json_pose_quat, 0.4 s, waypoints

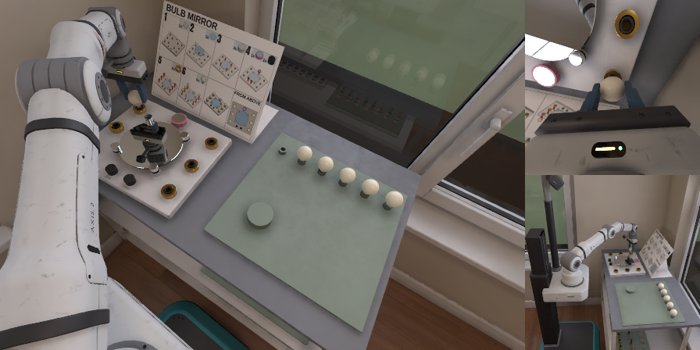R 563 564 82, 1 0 -100, -42 91 0, 44. Base. Camera 205 -106 671, 50 26 -82, 56 -82 8
{"arm": {"position": [0.563, 0.564, 0.082], "rotation": [0.003, -0.215, 0.977, 0.000], "gripper": 0.044}, "base": [0.000, 0.000, 0.000]}

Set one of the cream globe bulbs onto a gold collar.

{"arm": {"position": [0.563, 0.564, 0.079], "rotation": [0.001, 0.205, 0.979, 0.003], "gripper": 0.034}}
